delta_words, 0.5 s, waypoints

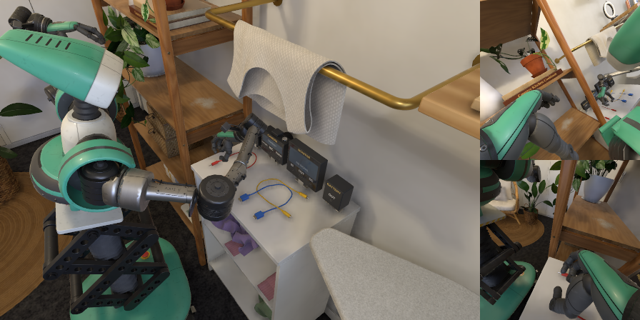R -97 772 922, -36 91 -22, -54 -1 84, 16, tips 17 25 106, 17 69 107, 6 43 74, -10 40 66, -22 39 60. L -537 431 1101, 53 84 -9, -84 51 -20, 96, tips 15 12 123, 21 -106 124, 4 -106 125, -13 -107 122, -28 -104 102. Base. Camera 868, -1 65 76, 100 2 0

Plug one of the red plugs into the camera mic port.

R left 16 down 69 away 72 ccw 2 tipright 1 close 1t500500500i500500500m500500500r500500500l500500500 L right 0 B500500500
